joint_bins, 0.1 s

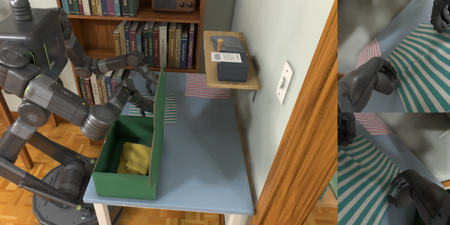R joints 61 15 -94 95 20 -76 86, 450 32 775, 3 0 -100, 99 10 3, 31, tips 15 25 124, 21 70 125, 4 72 125, -12 68 122, -28 70 109. L joints 8 21 -7 107 21 -72 2, 459 246 774, 0 0 -100, -98 19 0, 17, tips 16 -35 121, 21 -65 124, 4 -69 124, -13 -67 122, -27 -69 109. Torso joints 309. Base. Camera 526 -984 1623, 1 78 -62, 100 0 1

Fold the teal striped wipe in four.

128 128 128 128 128 128 128 90 128 129 128 128 127 128 128 127 128 128 127 128 128 127 128 128 128 128 128 128 128 128 54 128 129 129 128 128 128 128 128 128 128 128 128 128 128 128 128 128 128 128
